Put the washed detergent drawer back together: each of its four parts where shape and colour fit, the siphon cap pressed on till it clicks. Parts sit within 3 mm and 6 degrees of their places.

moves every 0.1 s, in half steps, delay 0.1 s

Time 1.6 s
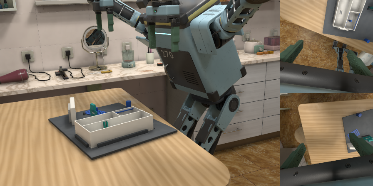C515 R463522598501600500551500414110e448483673 L518530488499600500449500586110e594484500

hold
B500501500
B501504500
B502508500
B503513500
B503517500
B504521500
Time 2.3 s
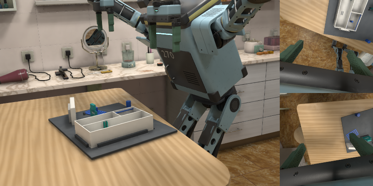C515 R464522595501600500551500414110e449483669 L519530485499600500449500586110e595484497

B505524500
B506527500
B506530500
B506532500
B507534500
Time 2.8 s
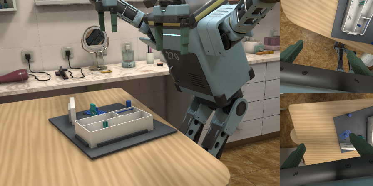C515 R468522582501600500551500414110e454483656 L523530472499600500449500586110e599484484

B508536500
B508537500
B507538500
B507538500
B508537500
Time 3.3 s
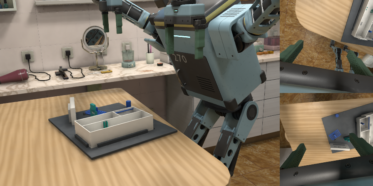C515 R475522562501600500551500414110e460483637 L530530452500600500449500586110e606484465

B508536500
B507536500
B507534500
B507532500
B506529500
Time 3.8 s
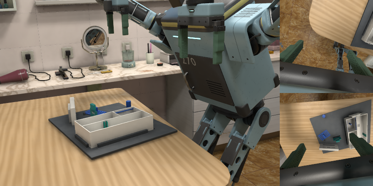C515 R481522545501600500551500414110e467483618 L536530435499600500449500586110e613484445

B505527500
B505523500
B504520500
B503516500
B502512500
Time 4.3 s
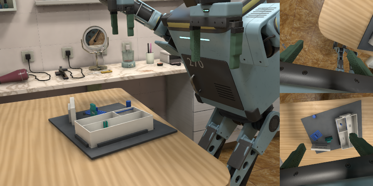C515 R486522531501600500551500414110e471483604 L541530421499600500449500586110e617484432

B502508500
hold
hold
hold
hold
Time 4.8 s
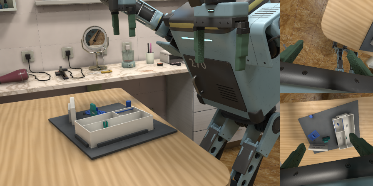C515 R487522526501600500551500414110e473483601 L542530416499600500449500586110e618484428

hold
hold
hold
hold
R499508504500508500460
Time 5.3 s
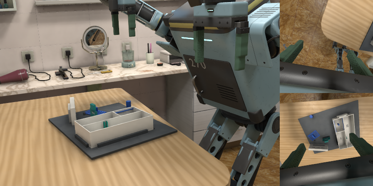C515 R487522526501600500551500414110e473483601 L542530416499600500449500586110e618484428

R499520510500518500460
R499548520500528500460
R500578531500536500460
R498596537500536500463e484528541
R498600540500534500500e484532541
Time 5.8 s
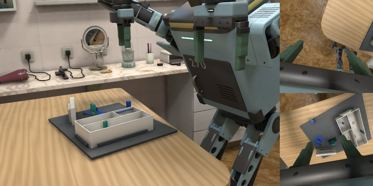C515 R487535531500600500529500404060e470487606 L542530416499600500449500586110e618484428

R499602538500532500500e484536538
R499602538500530500500e485538534
R498602540500530500500e486540532
R498602540500532500500e487540531
R498602540500534500500
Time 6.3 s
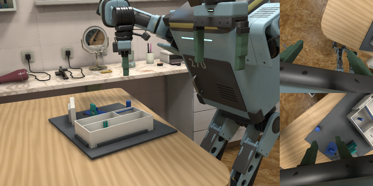C515 R487560541500600500503500400044e466496616 L542530416499600500449500586110e618484428

R499598538500534500500
R499578533500530500500
R499554523500524500500
R500532513500514500500
R500516503
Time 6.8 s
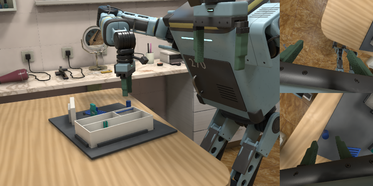C515 R486584551501600500473500404044e463508622 L542530416499600500449500586110e618484428

hold
hold
hold
R500516500
R502532501e497510487
R502540501500502500500
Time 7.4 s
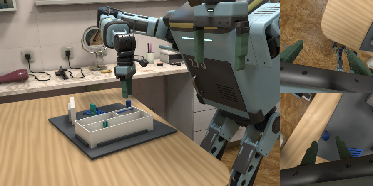C515 R486587551500600500472500404044e463509622 L542530416499600500449500586110e618484428

R501538498
R500532500
R500522500
hold
hold
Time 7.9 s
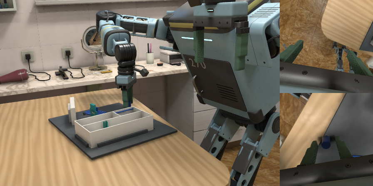C515 R487596551501600500471500404044e462514620 L542530416499600500449500586110e618484428

R500500500502500501460
R500500500502500501460
R500500500500500500462
hold
hold
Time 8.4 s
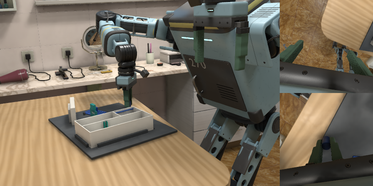C515 R487596551500600500471500404019e462514619 L542530416499600500449500586110e618484428

hold
hold
hold
R500484494500506500500
R500468484500516500500
R499454457500526500500
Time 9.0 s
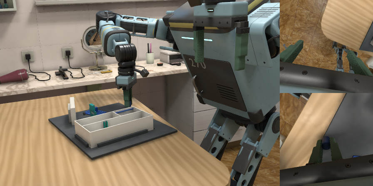C515 R487595551500600500470500405019e462513619 L542530416499600500449500586110e618484428

R500448432499532502500e503464437
R501450412500536500500
R500454403500538500500
R500460401499538502500
R500468401497536500500
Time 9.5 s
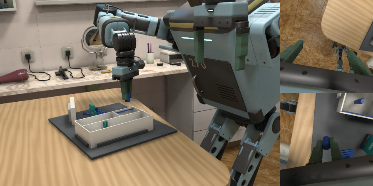C515 R487582532500600501443501418019e463506602 L542530416499600500449500586110e618484428

R500480403497536500500e519490415
R499492411500536500500e523494417
R498504433499528502500
R501514459499520502500
R499516483
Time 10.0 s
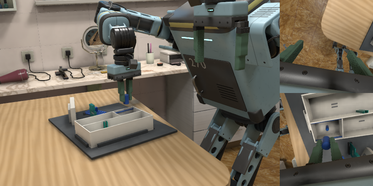C515 R487578508500600501419500441019e468504581 L542530416499600500449500586110e618484428

R498510496500504500500
hold
R500502500
hold
hold
R504508501
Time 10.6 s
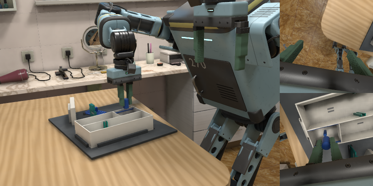C515 R487580505500600500416500445019e468505578 L542530416499600500449500586110e618484428

R507516501
R506524500
R501528498
R500526500
R500522500
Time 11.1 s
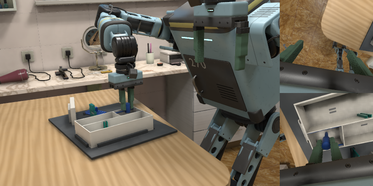C515 R488585505500600501416500445019e468508577 L542530416499600500449500586110e618484428

R500524500
R500526500
R500526500
R500526500
R500524500
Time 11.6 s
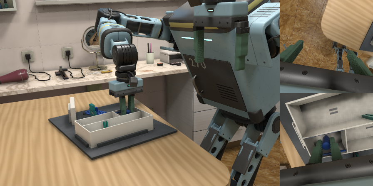C515 R488592505500600501416500445019e468512576 L542530416499600500449500586110e618484428

R499522502
R499524502
R499530502
R499534502501498498500
R499534502
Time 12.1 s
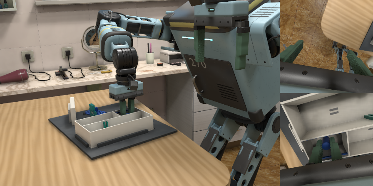C515 R488594505500600500416500445019e467513576 L543530417499600500449500586110e618484428

R499522502
R499508502e501496498
R499498502
R499488502
R499486502
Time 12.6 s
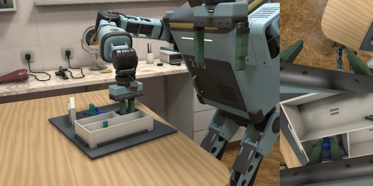C515 R488594505501600500417501444019e467513576 L542530416500600500449500586110e618485428

hold
hold
hold
R501502498
R501508498499500502516
R500506500
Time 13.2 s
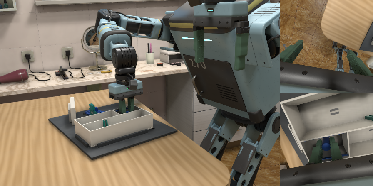C515 R488593505501600501417501444019e468512576 L542530416499600500449500586110e618484428

hold
hold
hold
hold
R500480500
R500460500498502499500
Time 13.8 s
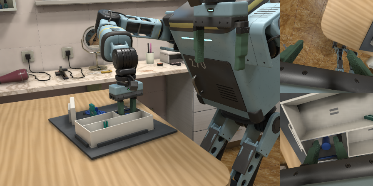C515 R488594505500600501417500444035e468513576 L542530416499600500449500586110e618484428

R497448503498510499500
R494448508500520500500
R483462517500530500500
R473480527500536500500
R465492536501538498500e492486538
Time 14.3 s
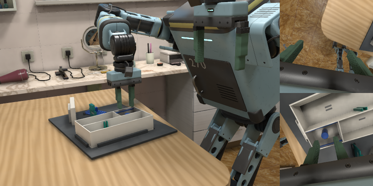C515 R486582507500600500410500457035e467506580 L543530416499600500449500586110e618484428

R461496540501538498500
R458498543500538500500
R456500546500538500500
R455504548500538500500
R453506547500538500500
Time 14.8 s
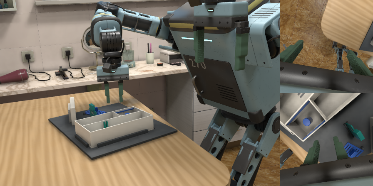C515 R475581518501600500400501492035e464504592 L542530416499600500449500586110e618485428

R453508547500538500500
R452508548502538501500e497498544
R455510548502538501500e498498543
R456512546500538500500e498502546
R457514545500538500500
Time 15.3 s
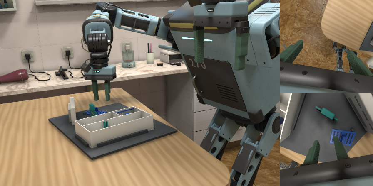C515 R462583531500600500404500528035e463504605 L542530416499600500449500586110e618484428

R459516539500538500500
R468514528500532500500
R479514522500526500500
R490512512502516501500
R497510503
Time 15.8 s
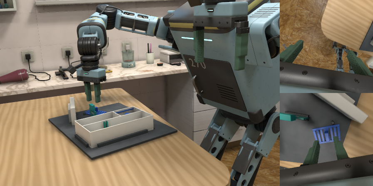C515 R453587540501600500418501557035e462507613 L542530416499600500449500586110e618484428

hold
hold
hold
R503524500
R506546500
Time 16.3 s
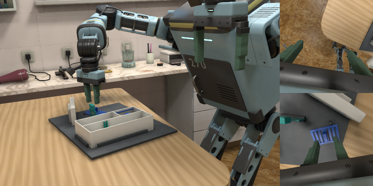C515 R452588541500600501419500559035e462507613 L542530416499600500449500586110e618484428

R503548500
R501534498497498500500
R500516500
R502504501500500500500
R500500500
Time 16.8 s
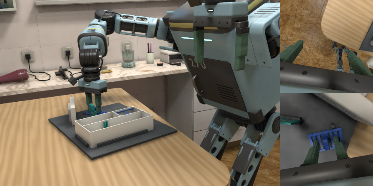C515 R453598541501600500418501558035e461512612 L542530416499600500449500586110e618484428

R500500500500500500465
hold
hold
hold
hold
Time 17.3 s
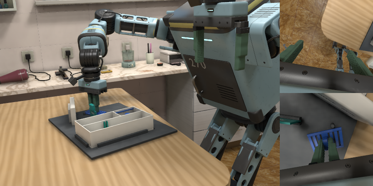C515 R453598541501600500419500558010e461512612 L542530416499600500449500586110e618484428

hold
R501478498500496500500e504482498
R504452495500488500500
R512434489500478500500
R520428480500470500500
R527436471500464500500
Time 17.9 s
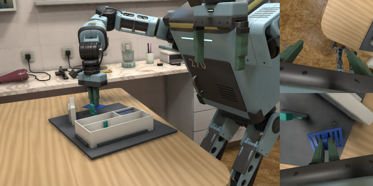C515 R454589539500600500414501550010e462507613 L542530416499600500449500586110e618484428

R534452466501464498500
R538468461501464498500
R539478457500464500500
R542486457500464500500e505488457
R542492457500464500500
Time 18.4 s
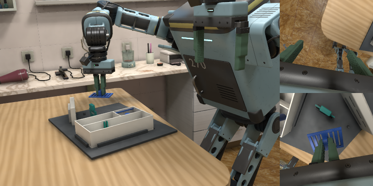C515 R463577530501600500402500519010e463502606 L542530416499600500449500586110e618484428

R543496455500464500500
R543502455500464500500
R543506455500464500500
R543508455500464500500
R543510455498464499500
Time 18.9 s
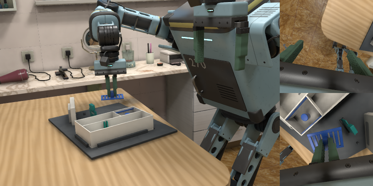C515 R475576518500600501401500484010e465502593 L542530416500600500449500586110e618484428

R540514458498466499500e511504452
R535514461500466500500e512506455
R532514464499466502500e511510459
R523512475500472500500
R514508486500480500500
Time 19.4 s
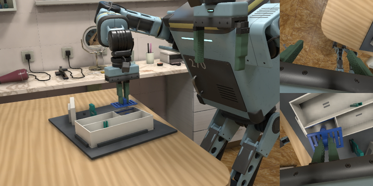C515 R486580507500600500412501453010e468504580 L542530416500600500449500586110e618485428

R508506494
R503506497
R498504499500500500500
hold
hold
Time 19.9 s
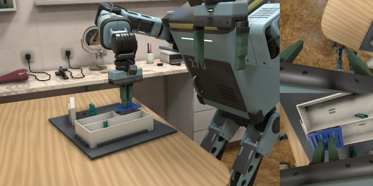C515 R488581505501600500417501445010e468506578 L542530416499600500449500586110e618485428

hold
R500510503
R499518504
R500520503
R500516500
R500512500
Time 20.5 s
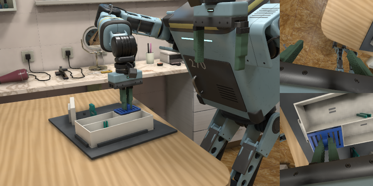C515 R488584506501600500417501445010e468507578 L542530416499600500449500586110e618485428

R500508500
hold
hold
R500502500500498500516
hold
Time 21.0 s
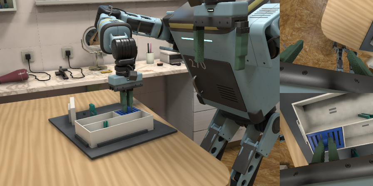C515 R488586506501600500417501445010e468508577 L542530416499600500449500586110e618485428

hold
hold
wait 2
R499486502
R495470503500500500512
R473458511
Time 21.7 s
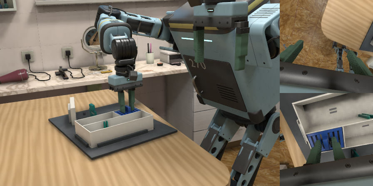C515 R488585506501600500417501444026e468508578 L542530416499600500449500586110e618485428

R448456519
R430468525
R419482528
R415492530
R416496532e491502532
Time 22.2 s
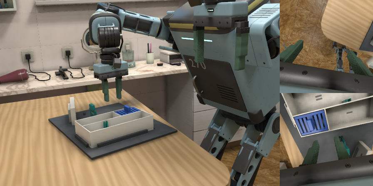C515 R473576511501600500417501444038e465506587 L542530416499600500449500586110e618485428

R428500526
R445500519
R470506511
R489508504
hold
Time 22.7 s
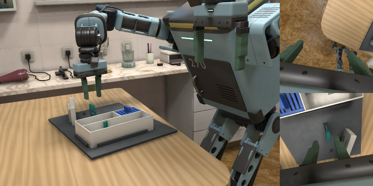C515 R457576516501600500417501444038e464507593 L542530416499600500449500586110e618485428

hold
hold
R501524498
R500544497502498501500
R498546499
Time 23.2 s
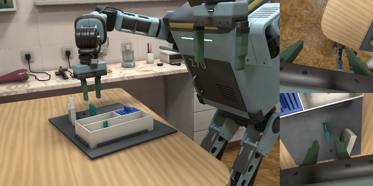C515 R456579516501600500417500444038e463508593 L543530416499600500449500586110e618484428

R498532499500498500500
R500518500
hold
hold
R500500500500500500462
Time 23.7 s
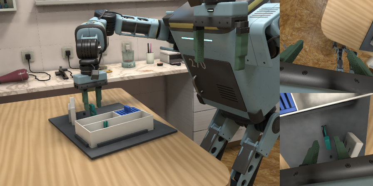C515 R456586516500600500418501443038e463512591 L542530416499600500449500586110e618484428

hold
hold
hold
hold
hold
hold
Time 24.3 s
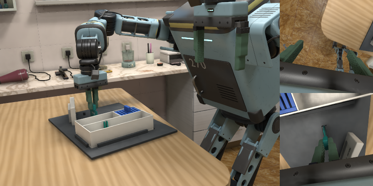C515 R456586516501600501418501443010e463512591 L542530416499600500449500586110e618484428

hold
R498484499
R501464496
R506438484
R516422469
R528428445500502500500
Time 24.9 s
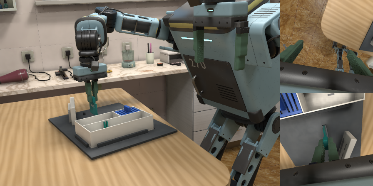C515 R457576514500600500418500443010e463509591 L542530416499600500449500586110e618484428

R537448424e529470431
R543468411e535484412
R544482407e537502409
R546498405500502500500e543514408
R543508411e546518414
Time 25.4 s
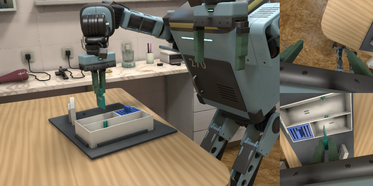C515 R468566492501600501417501444010e472504572 L542530416500600500449500586110e618484428

R535516427e543516429
R524518450e531518450
R511516475e515514476
R502510494
R499504502
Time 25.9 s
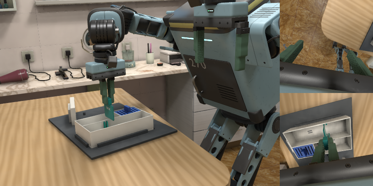C515 R475570478501600501417501445010e481509555 L542530416499600500449500586110e618484428

hold
hold
hold
R498508499
R498518499499502502500
R498520499
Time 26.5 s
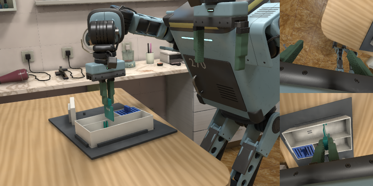C515 R475570478501600501417501444010e481509555 L542530416499600500449500586110e618484428

R500516500
R500520500
R499526502
R499532502
R500536500
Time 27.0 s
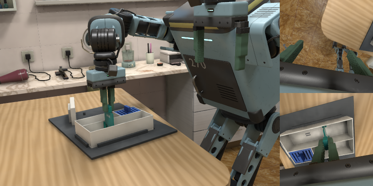C515 R475576478500600500416500445010e480512555 L542530416499600500449500586110e618484428

R500534500
R500530500
R500520500
R500512500
R500506500
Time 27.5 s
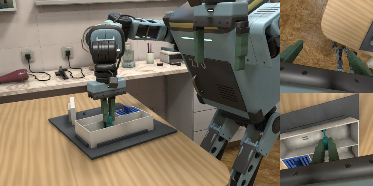C515 R475585478500600500416500445010e480516555 L542530416499600500449500586110e618484428

hold
hold
R500502500500500500516
hold
hold
hold
